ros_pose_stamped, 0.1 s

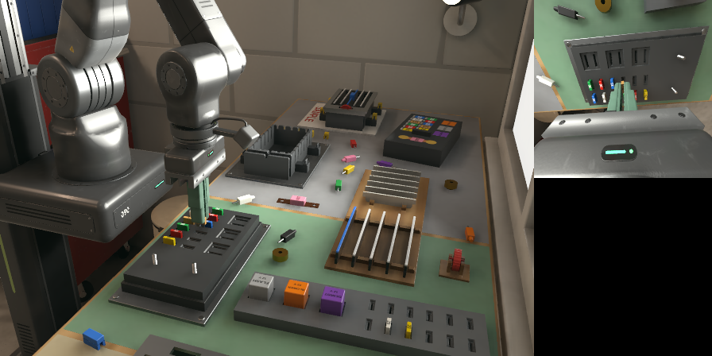R 371 -150 71, 0 0 -100, -1 -100 0, 4. Base. Camera 697 -773 466, -29 85 -43, 95 33 0
pose: {position: {x: 0.3712, y: -0.1496, z: 0.0712}, orientation: {x: -1.000, y: 0.003, z: -0.001, w: 0.001}}
gripper: {position: 0.0037}
base: {forward: 0.0000, left: 0.0000, turn_left: 0.000}

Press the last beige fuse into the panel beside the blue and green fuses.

pose: {position: {x: 0.3710, y: -0.1503, z: 0.0676}, orientation: {x: -1.000, y: 0.004, z: -0.002, w: 0.000}}
gripper: {position: 0.0000}
base: {forward: 0.0000, left: -0.0001, turn_left: 0.000}
